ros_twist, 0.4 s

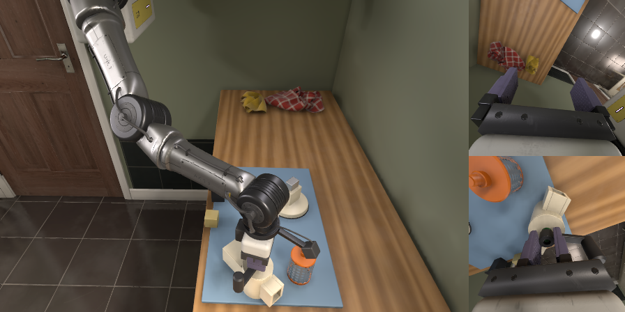R 457 -700 124, 0 -2 -100, -29 -96 1, 25. L 496 0 560, -2 -16 -99, -96 -28 7, 94. Camera 412 -1063 679, -1 79 -61, 100 2 0

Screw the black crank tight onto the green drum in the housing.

right_twist: {linear: {x: 0.008, y: -0.008, z: 0.028}, angular: {x: 0.01, y: 0.00, z: -0.31}}
right_gripper: {position: 0.000}
left_twist: {linear: {x: 0.000, y: 0.000, z: 0.000}, angular: {x: 0.00, y: 0.00, z: 0.00}}
left_gripper: {position: 0.094}
